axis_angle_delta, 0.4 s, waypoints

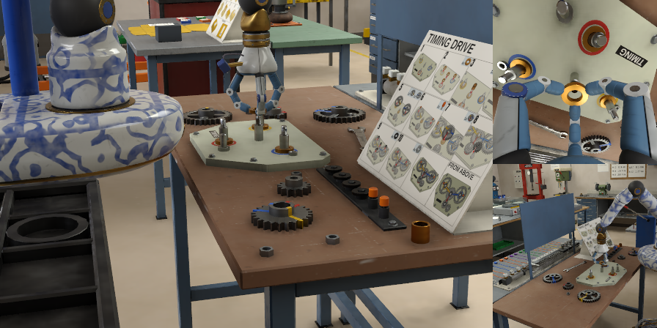R 425 231 79, 0 0 -100, 9 100 -1, 35, tips 0 -26 132, 22 13 132, -21 12 132. Base. Camera 34 -1404 452, 21 94 -28, 97 -22 -3

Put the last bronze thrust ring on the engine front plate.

position: 0.2 0.1 -1.5; rotation: 0.85 -0.53 0.00 0.5; gripper: 2.0; thumb: 0.0 0.5 -0.2; index: -0.8 -0.4 -0.4; middle: 0.8 -0.4 -0.4
base: 0.0 0.0 0.0
